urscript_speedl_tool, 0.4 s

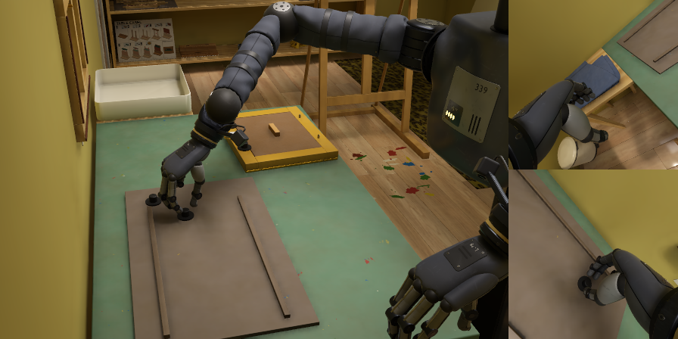R -146 648 1026, 0 100 0, -86 0 -51, 22, tips 15 28 125, 24 65 125, 6 66 126, -10 41 66, -21 39 59. L 221 514 530, -1 100 0, 98 1 19, 72, tips 15 -3 125, 21 -90 125, 4 -91 125, -12 -91 122, -28 -93 108. Camera 688, 0 48 88, 100 0 0

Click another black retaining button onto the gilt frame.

speedl(in_tool([0.002, -0.001, 0.029, 0.00, 0.00, 0.00]), a=5) # right
rq_move(198) # right
set_thumb([0.000, 0.000, 0.000]) # right
set_index([0.000, 0.000, 0.000]) # right
set_middle([0.000, 0.000, 0.000]) # right
set_ring([0.000, 0.000, 0.000]) # right
set_little([0.000, 0.000, 0.000]) # right
speedl(in_tool([0.000, 0.000, 0.000, 0.00, 0.00, 0.00]), a=5) # left
rq_move(63) # left
set_thumb([0.000, 0.000, 0.000]) # left
set_index([0.000, 0.000, 0.000]) # left
set_middle([0.000, 0.000, 0.000]) # left
set_ring([0.000, 0.000, 0.000]) # left
set_little([0.000, 0.000, 0.000]) # left
